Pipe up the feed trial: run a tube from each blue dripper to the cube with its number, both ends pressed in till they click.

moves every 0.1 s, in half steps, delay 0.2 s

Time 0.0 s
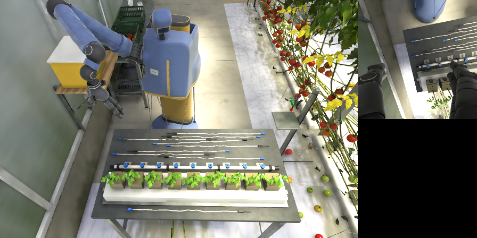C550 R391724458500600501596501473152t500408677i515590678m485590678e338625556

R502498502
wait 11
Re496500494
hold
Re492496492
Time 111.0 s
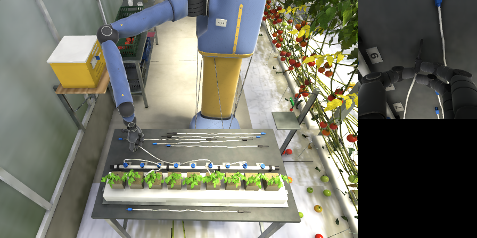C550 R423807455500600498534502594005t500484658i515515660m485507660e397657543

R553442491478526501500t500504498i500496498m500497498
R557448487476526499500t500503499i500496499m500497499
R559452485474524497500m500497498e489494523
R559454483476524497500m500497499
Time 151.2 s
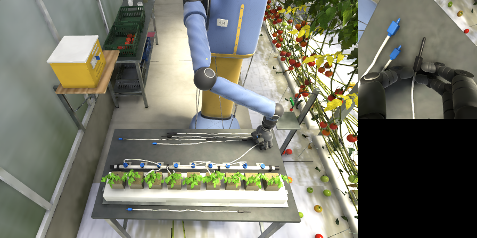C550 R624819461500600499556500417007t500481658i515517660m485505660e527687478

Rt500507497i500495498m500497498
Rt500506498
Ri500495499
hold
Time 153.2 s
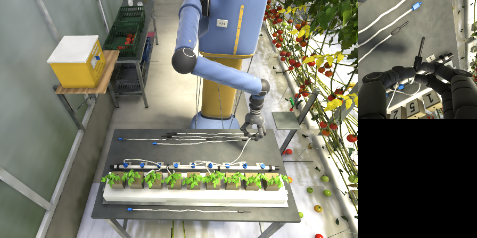C550 R601782449504593464583476449004t500484659i515516660m485505660e501655474

R454460456473478511500e460460508
R454462454473478513500e461460510
R458460450473478513500e461462510
R461464448473480513500e466470508
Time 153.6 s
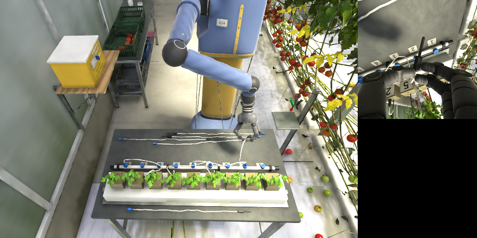C550 R590773438506585447592474469004t500484659i515516660m485505660e491645475

R463462442471480513500e465468510
R467466440471482515500
R469468440473482517500t500504498i500496499m500497499
R471470438473482517500i500497499
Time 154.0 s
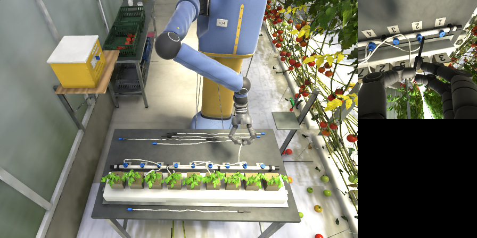C550 R580765425507572431597480489004t500484659i515516660m485505660e484637477

R473472435471484517500i500496499e459506512
R475476433471484517500t500505497i500496498m500497498e451524512
R475484431473484519500t500506497i500495498m500496498e464522508
R478488427471486519500e486512503
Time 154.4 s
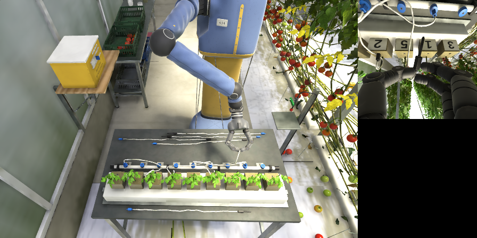C550 R574759410509558419600492505003t500484659i515515660m485504660e478634479

R485494429471488517500t500507497i500494498m500495498e506506498
R489502431477490515500e508516496
R491510437485494511500m500495497e504532496
R494518454492496506500e498544498
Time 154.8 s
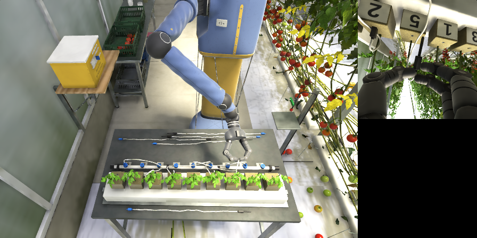C550 R569756393509542410599508514002t500485659i515515660m485504660e473637480

R498522468t500507496e494546500
R501522482e494542500
R502520492t500506497m500496498
R504512498t500504498i500496498m500498499
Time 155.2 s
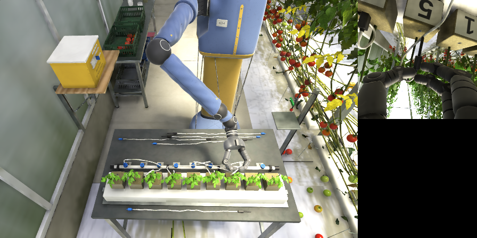C550 R567761383510538408598513516002t500485659i515515660m485503660e472646480

R504500500498500500500
Re496512502
Rt500504498
hold
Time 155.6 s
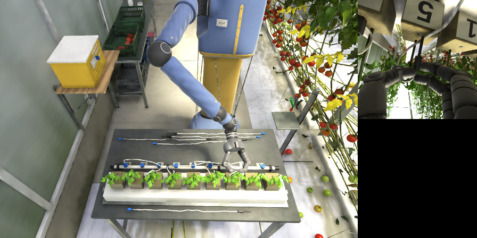C550 R568763382510537408598513516002t500485659i515515660m485503660e473649480

hold
hold
R496496502486500495500
R488496503474502491500
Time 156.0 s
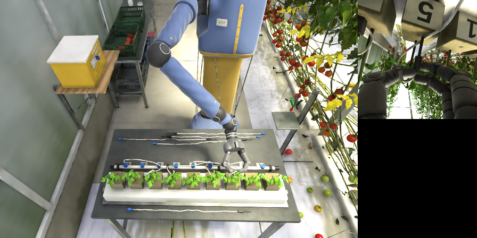C550 R567763382510537408598513516002t500485659i515515660m485503660e472650481

R490498505476502493500
R496500508484500497500t500505497i500495498m500497498e547498486
R500504508488500499500m500496498e522524491
R502508508490500500500t500504498i500496499m500498499e502546500
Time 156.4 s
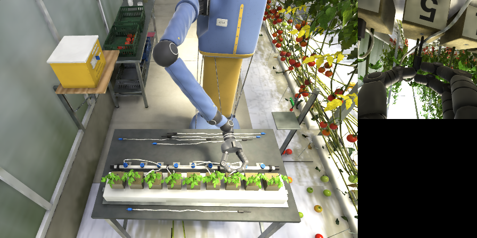C550 R565763383511524403599510513002t500485659i515515660m485503660e480647478

R500508508492500496500e492552504
R500506508490502494500i500496498m500497498e494556506
R502504508490502494500t500505497i500495498e496558504
R504508510490500494500t500506497m500496498e496558508
